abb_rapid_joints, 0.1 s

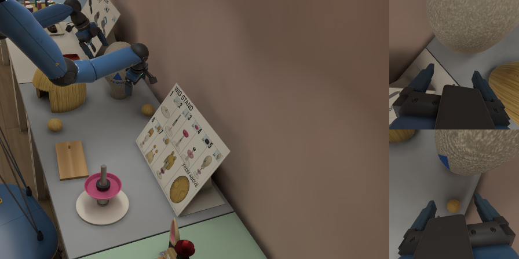R joints -2 25 69 21 -79 -111, 646 -115 901, 26 36 -90, 88 31 37, 94. L joints 3 19 82 18 -78 -76, 642 175 924, 40 -29 -87, -89 -34 -30, 94. Torso joints 759. Base. Camera -271 -1299 1826, 60 53 -60, 73 -66 15
T_ROB_R: MoveAbsJ [-2.3,25.4,69.5,20.9,-78.7,-111.0], vmax, fine, tool0;
T_ROB_R: g_MoveTo 93.7;
T_ROB_L: MoveAbsJ [2.9,19.2,82.1,18.4,-78.0,-76.0], vmax, fine, tool0;
T_ROB_L: g_MoveTo 94.0;
Set_torso [759.1];
Set_base [0.0,0.0,0.0];

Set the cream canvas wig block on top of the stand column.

T_ROB_R: MoveAbsJ [-2.9,29.7,62.5,26.2,-75.8,-103.4], vmax, fine, tool0;
T_ROB_L: MoveAbsJ [3.5,23.3,73.3,22.1,-74.1,-86.6], vmax, fine, tool0;
Set_base [-0.1,-0.2,0.0];
